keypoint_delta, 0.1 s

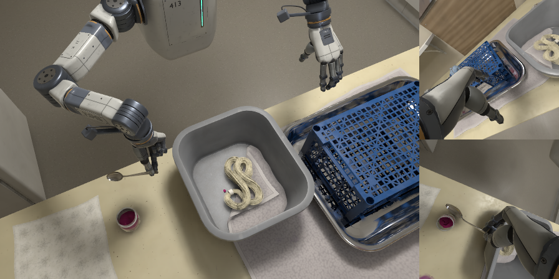R -163 809 365, 15 83 -54, -6 55 83, 0, tips 14 40 124, 23 52 125, 5 52 125, -10 43 56, -22 42 51. L 291 755 645, 0 100 0, -43 0 90, 96, tips 15 12 123, 21 -106 124, 4 -106 125, -13 -107 122, -28 -104 102. Camera 997, -1 87 49, 100 1 0

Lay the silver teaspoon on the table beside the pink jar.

R472542510497498497494498497t501510497i500495498m501496498r500500500l500500500 L500500500
